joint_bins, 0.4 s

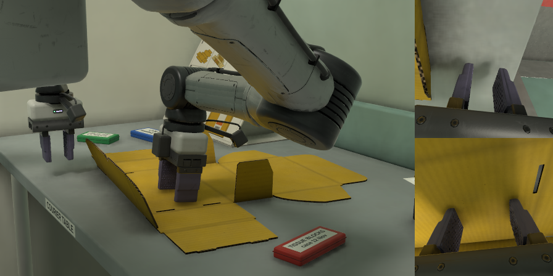R joints 58 0 -84 77 64 -87 97, 448 111 17, -11 5 -99, -38 -93 0, 66. L joints 32 69 -57 117 64 -79 -68, 387 376 44, 0 0 -100, -93 38 0, 30. Torso joints 358. Base. Camera -244 -599 336, 72 66 -23, 68 -73 0

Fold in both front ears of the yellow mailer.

128 128 128 128 128 128 128 178 146 102 122 99 127 118 116 3 128 128 128 128
